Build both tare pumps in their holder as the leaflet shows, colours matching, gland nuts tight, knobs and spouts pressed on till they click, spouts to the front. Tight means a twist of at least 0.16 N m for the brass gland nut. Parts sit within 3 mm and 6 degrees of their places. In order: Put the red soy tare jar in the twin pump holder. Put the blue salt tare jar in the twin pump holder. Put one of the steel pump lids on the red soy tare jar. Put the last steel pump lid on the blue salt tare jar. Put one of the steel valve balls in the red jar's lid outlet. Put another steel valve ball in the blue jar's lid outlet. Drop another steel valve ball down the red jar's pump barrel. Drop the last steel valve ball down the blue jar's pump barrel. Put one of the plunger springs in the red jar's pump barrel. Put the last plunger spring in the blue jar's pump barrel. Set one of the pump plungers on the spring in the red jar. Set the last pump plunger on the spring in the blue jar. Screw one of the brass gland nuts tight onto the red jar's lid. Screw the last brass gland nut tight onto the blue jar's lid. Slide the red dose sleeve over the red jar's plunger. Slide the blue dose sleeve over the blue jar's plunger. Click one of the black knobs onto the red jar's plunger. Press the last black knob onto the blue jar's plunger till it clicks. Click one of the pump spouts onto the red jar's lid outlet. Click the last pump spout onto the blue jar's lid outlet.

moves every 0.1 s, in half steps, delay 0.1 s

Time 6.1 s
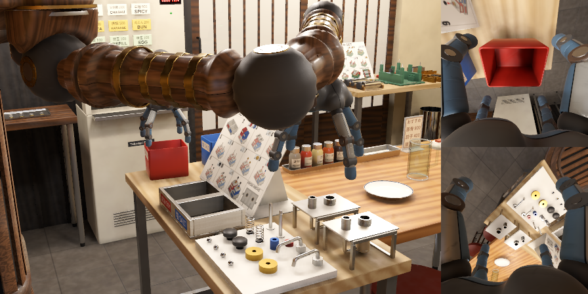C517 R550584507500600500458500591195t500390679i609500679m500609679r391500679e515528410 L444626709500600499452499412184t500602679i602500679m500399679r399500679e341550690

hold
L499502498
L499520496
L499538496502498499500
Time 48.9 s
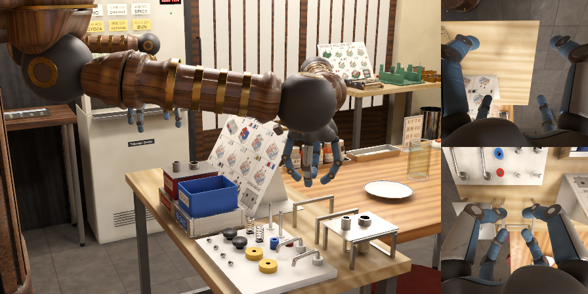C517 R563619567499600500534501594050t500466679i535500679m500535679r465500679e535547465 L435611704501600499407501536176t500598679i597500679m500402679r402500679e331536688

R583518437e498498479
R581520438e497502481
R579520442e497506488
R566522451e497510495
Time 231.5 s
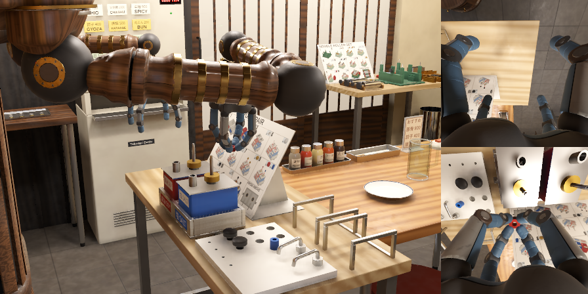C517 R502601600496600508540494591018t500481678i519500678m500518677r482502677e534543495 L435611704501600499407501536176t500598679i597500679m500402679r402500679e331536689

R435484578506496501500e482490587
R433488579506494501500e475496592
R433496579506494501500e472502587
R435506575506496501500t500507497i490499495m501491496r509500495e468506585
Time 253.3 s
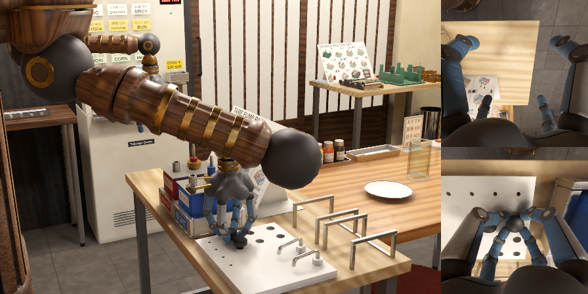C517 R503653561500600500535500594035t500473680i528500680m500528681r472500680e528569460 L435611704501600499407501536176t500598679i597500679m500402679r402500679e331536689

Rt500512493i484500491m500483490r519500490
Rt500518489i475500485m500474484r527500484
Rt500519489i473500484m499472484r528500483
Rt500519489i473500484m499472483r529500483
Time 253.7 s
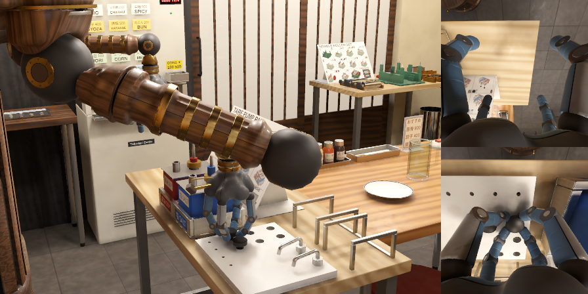C517 R503653561500600500535500594032t500475678i527500678m500527679r474500679e528569460 L435611704501600499407501536176t500598679i597500679m500402679r402500679e331536689

Ri473500484
Rm499471483
R499494498
R499474498e508482504
R499450498e512468504
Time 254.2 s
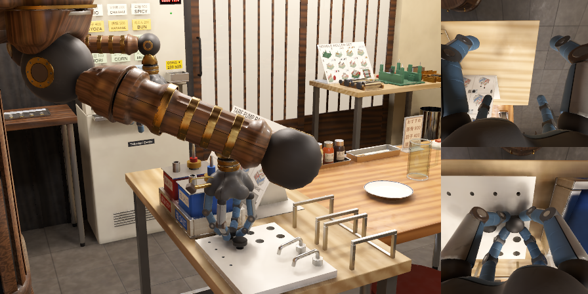C517 R503651561500600500535500594032t500475678i527500678m500527679r474500679e529568460 L435611704501600499407501536176t500598679i597500679m500402679r402500679e331536689

R500424500
R497408502
R494402509
R492402517e517450529
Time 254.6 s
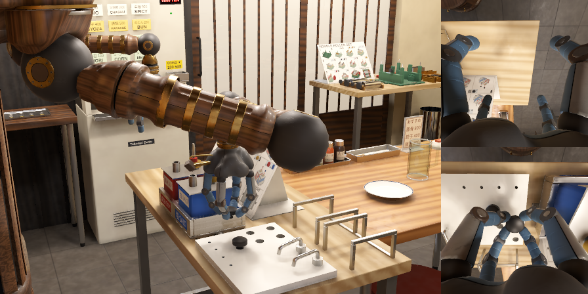C517 R502632562500600501535499594032t500475678i527500678m500527679r474500679e532559462 L435611704501600499407501536176t500598679i597500679m500402679r402500679e331536689

R491404526e518444541
R488406535
R482414548
R479422558
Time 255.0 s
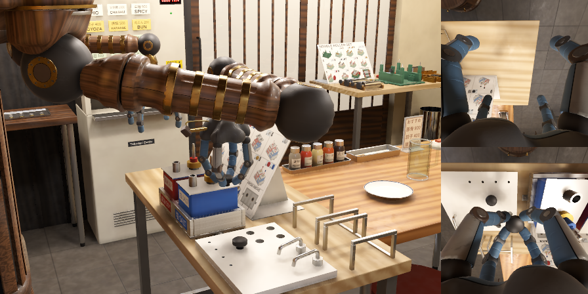C517 R500612570500600500535499594032t500475678i527500678m500527679r474500679e535548472 L435611704501600499407501536176t500598679i597500679m500402679r402500679e331536689

R474434568
R471444575e499464595
R470456583e494468598
R467468587e489478597
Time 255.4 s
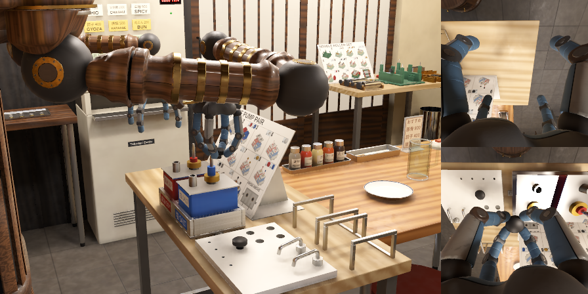C517 R494600587500600500535500594032t500475678i527500678m500527679r474500679e535541492 L435611704501600499407501536176t500598679i597500679m500402679r402500679e331536689

R469480589e481488600
R467488590e477490595
R467496590e472494594
R468502592e466498596
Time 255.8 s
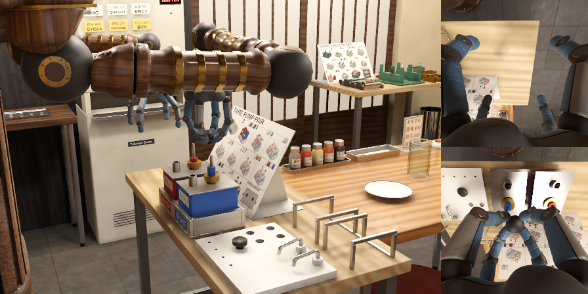C517 R487597607500600499535501594032t500475678i527500678m500527679r474500679e530538513 L435611704501600499407501536176t500598679i597500679m500402679r402500679e331536689

R468508592e462500591
R467514587e459506586
R472516572e464506568
R480516552e472504551
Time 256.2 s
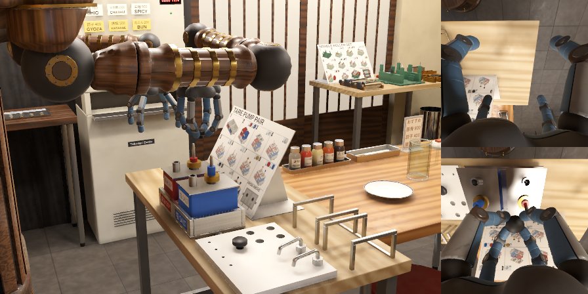C517 R480600627500600499535501594032t500475678i527500678m500527679r474500679e522538532 L435611704501600499407501536176t500598679i597500679m500402679r402500679e331536689

R492508527e483506528
Re494506509
R499498496
hold
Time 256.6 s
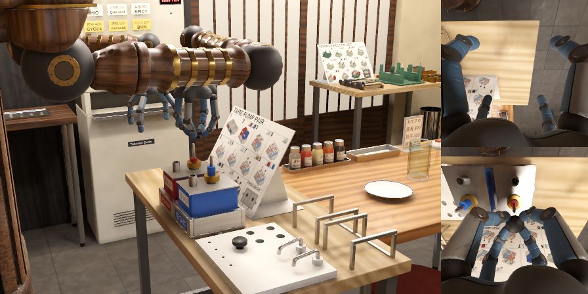C517 R479601630500600500535500594032t500475678i527500678m500527679r474500679e520538534 L435611704501600499407501536176t500598679i597500679m500402679r402500679e331536689

hold
hold
R490502492
R481506486
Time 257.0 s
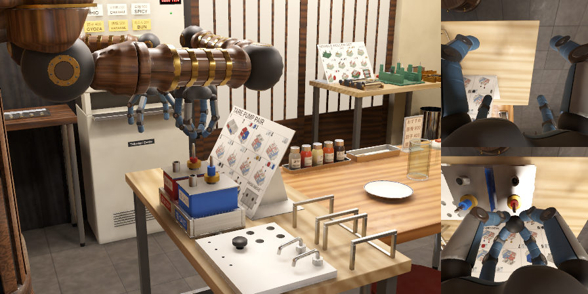C517 R478601630500600500535500594032t500475678i527500678m500527679r474500679e520539534 L435611704501600499407501536176t500598679i597500679m500402679r402500679e331536689

R482510488
R490514492
R495512496
R499510498
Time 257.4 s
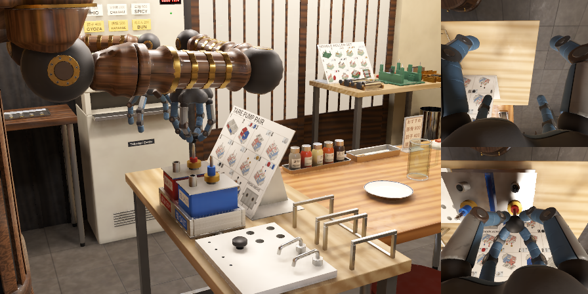C517 R475604629500600500535500594032t500475678i527500678m500527679r474500679e520541534 L435611704501600499407501536176t500598679i597500679m500402679r402500679e331536689

R499508498
R498506497
R498502497
hold
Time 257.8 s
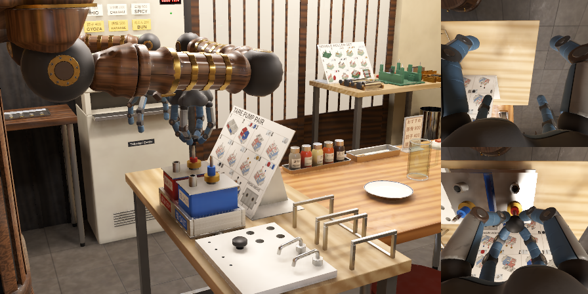C517 R475606629500600500535500594032t500475678i527500678m500527679r474500679e520542534 L435611704501600499407501536176t500598679i597500679m500402679r402500679e331536689

hold
R499504498
R499508498
R499510496
R499512496e498502504
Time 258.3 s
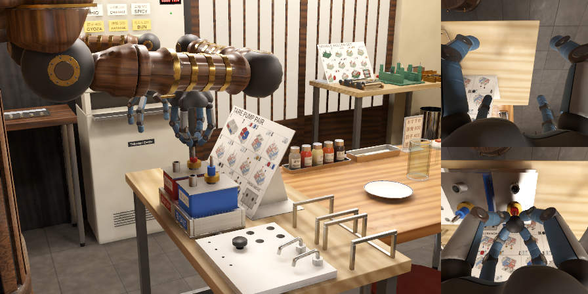C517 R476607629500600500535500594032t500475678i527500678m500527678r474500679e520543534 L435611704501600499407501536176t500598679i597500679m500402679r402500679e331536689

R498514497
R498516497
hold
R501512497
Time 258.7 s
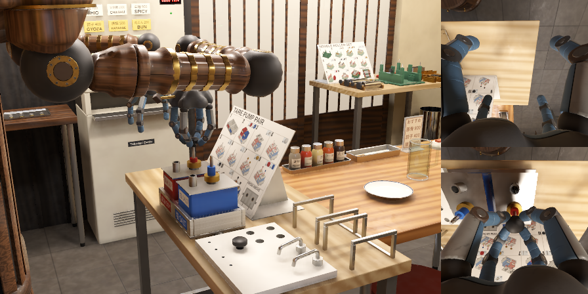C517 R475607629500600501535499594032t500475678i527500678m500527678r474500679e520542534 L435611704501600499407501536176t500598679i597500679m500402679r402500679e331536689

R499506496
R498498497
R498490497
R498484497
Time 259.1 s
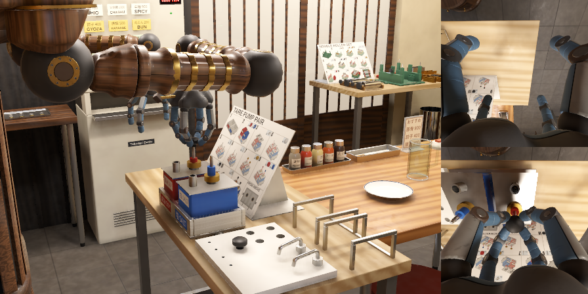C517 R476607629500600500535500594032t500475678i527500678m500527678r474500679e520542534 L435611704501600499407501536176t500598679i597500679m500402679r402500679e331536689

R499486496
hold
hold
hold
R499504498
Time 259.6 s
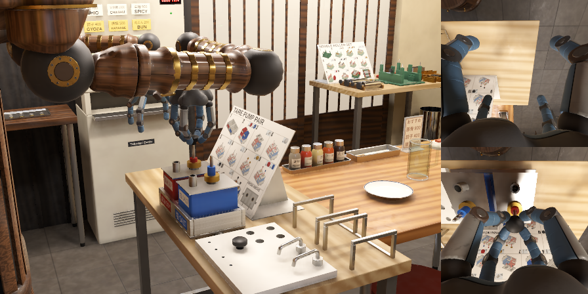C517 R476605629500600500535500594032t500475678i527500678m500527678r474500679e520541534 L435611704501600499407501536176t500598679i597500679m500402679r402500679e331536689

R499510498t500515493i479500489m500478489r522500488
Rt500505498i493500497m500492497r508500497
R498500497t500499500i501500500m500501500r499500500
Rr499500500
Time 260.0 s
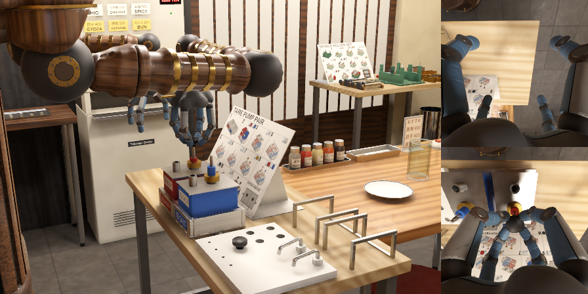C517 R476607629500600500535500594036t500473679i529500679m500529679r473500679e520542534 L435611704501600499407501536176t500598679i597500679m500402679r402500679e331536689

Rt500499499i501500499m500501499r499500499
Rt500498499i501500499m500502499r498500499
Rt500494500i505500500m500505500r493500500
Rt500491500i509500500m500508500r490500500
Rt500493500i506500500m500506500r493500500
Rt500497500i503500500
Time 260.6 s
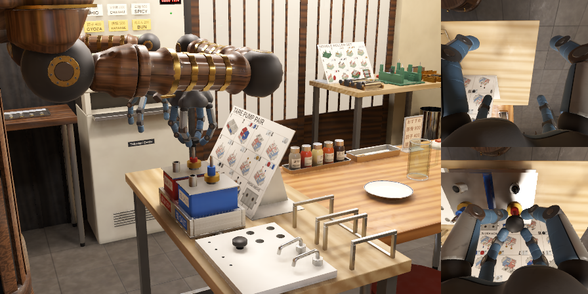C517 R476607629500600500535500594050t500465678i535500678m500535679r465500679e520542534 L435611704501600499407501536176t500598679i597500679m500402679r402500679e331536689

R499494496i500500501
R499468496
R502438492r501500500e502462503
R510430469m500499500
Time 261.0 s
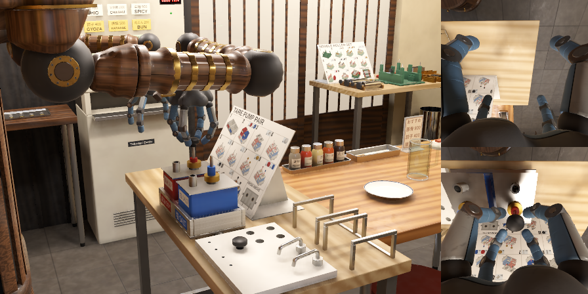C517 R476602629500600500535500594053t500464678i536500679m500537678r463500679e520538534 L435611704501600499407501536176t500598679i597500679m500402679r402500679e331536689

R522438439
R533462417
R540486403e537502419
R540506398e536506410
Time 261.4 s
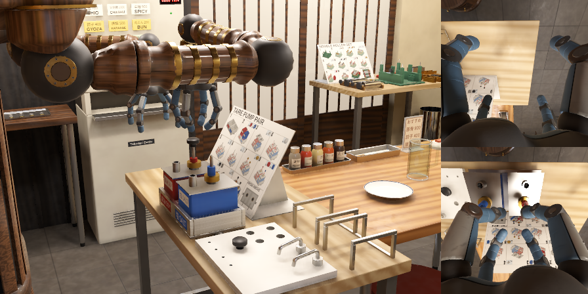C517 R481592615501600501535499594052t500464678i536500679m500536678r464500679e528535519 L435611704501600499407502536176t500598679i597500679m500402679r402500679e331536689

R538518399e530516409
R538528402e525528406
R538536402e520528404
R537542405e514528406
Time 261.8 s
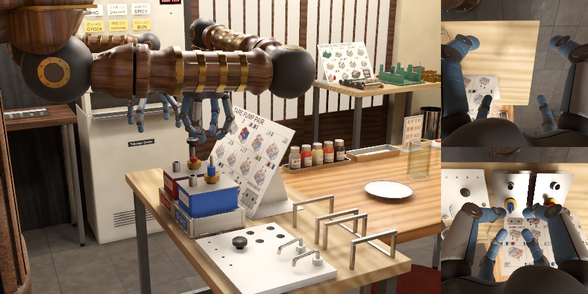C517 R490596594500600501535499594052t500464678i536500679m500536678r464500679e534539497 L435611704501600499407502536176t500598679i597500679m500402679r402500679e331536689

R535548409e510530404
R534554412
R532558415
R530564419
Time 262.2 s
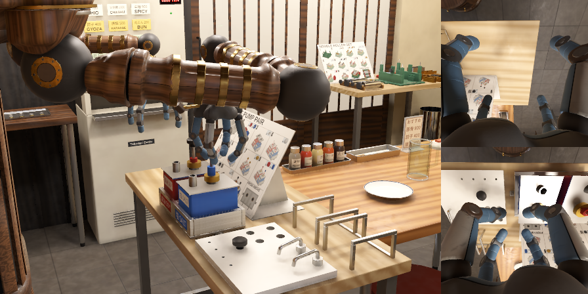C517 R498608575500600501535499594052t500464678i536500679m500536678r464500679e535547474 L435611704501600499407502536176t500598679i597500679m500402679r402500679e331536689

R528570423e487538417
R527574429e484532424
R526580434e482532430
R523584441
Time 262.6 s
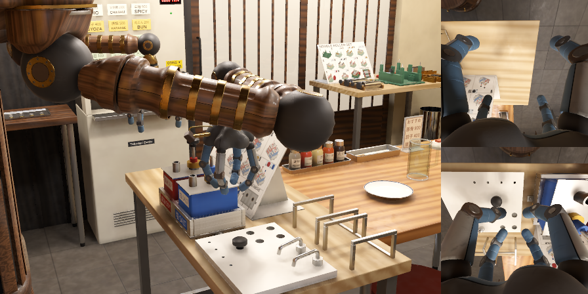C517 R504624559500600500535500594052t500464678i536500679m500536678r464500679e532555456 L435611704501600499407502536176t500598679i597500679m500402679r402500679e331536689

R517586447
R514576459
R510560472
R504532485
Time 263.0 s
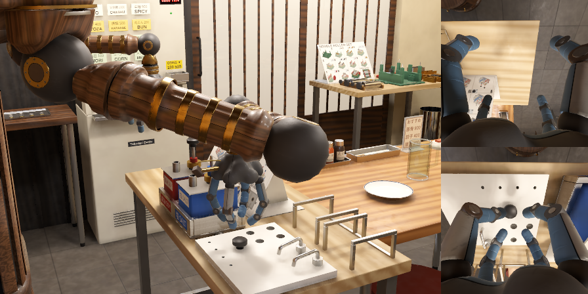C517 R508642549500600500535500594052t500464678i536500679m500536678r464500679e527564446 L435611704501600499407501536176t500598679i597500679m500402679r402500679e331536689

hold
R499498498
hold
R501502497
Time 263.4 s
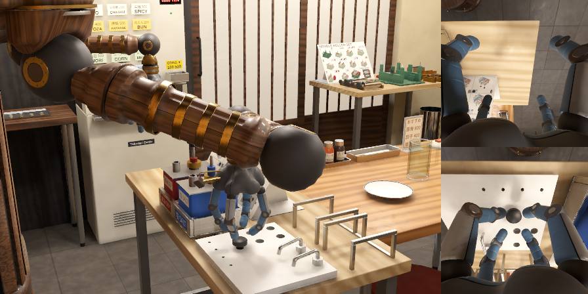C517 R509644548500600500535500594052t500464678i536500679m500536678r464500679e527564445 L435611704501600499407501536176t500598679i597500679m500402679r402500679e331536689

R501522497e499506503
R499542496e495516503
R499542496e493520504
R501530497e495514503
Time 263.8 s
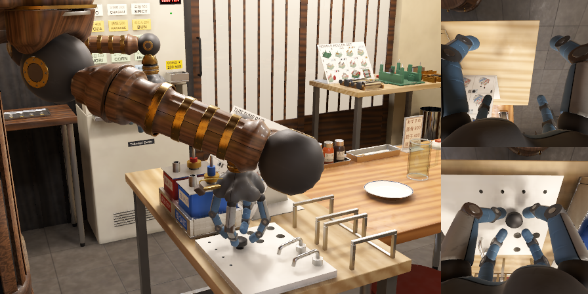C517 R509651548500600500535500594052t500464678i536500679m500536678r464500679e526567446 L435611704501600499407501536176t500598679i597500679m500402679r402500679e331536689

R498516497
hold
hold
Rt500501501i497500500m500498501r502500500
Rt500507501i491500500m500493501r508500500
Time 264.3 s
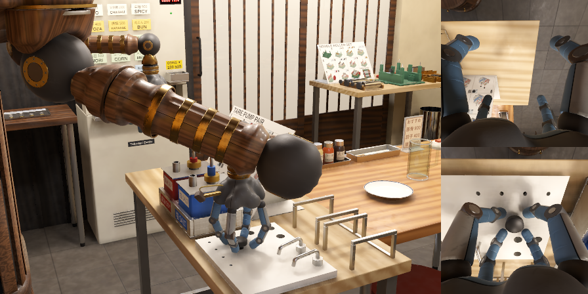C517 R509653547500600500535500594052t500464679i536500679m500536679r464500679e526568446 L435611704501600499407501536176t500598679i597500679m500402679r402500679e331536689

Rt500511500i488500500m500488500r512500500
Rt500512500i489500500m500488500r511500500
Rt500505497i492500496m500491496r507500496
Rt500510494i482500490m500482490r517500490
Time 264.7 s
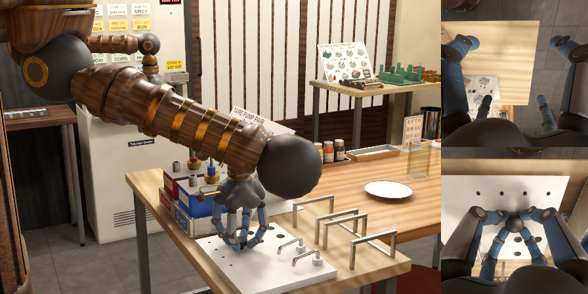C517 R509653547500600500535500594036t500473680i528500681m500528681r472500680e526568446 L435611704501600499407501536176t500598679i597500679m500402679r402500679e331536689

Rt500517489i473500483m500473483r527501484
Rt500518490i473501484m500473484r527501485
hold
R499498498
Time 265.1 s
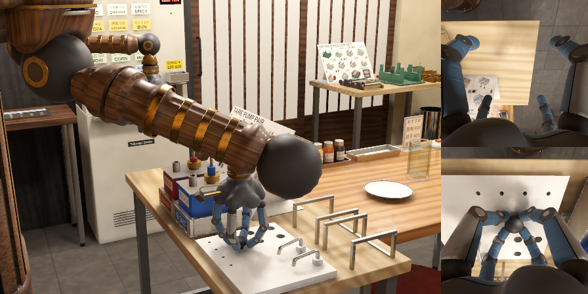C517 R509653547500600500535500594033t500473678i526500678m500526678r473499678e526568446 L435611704501600499407501536176t500598679i597500679m500402679r402500679e331536689

R499492498
R500472500i474500484
R498448504
R493424514
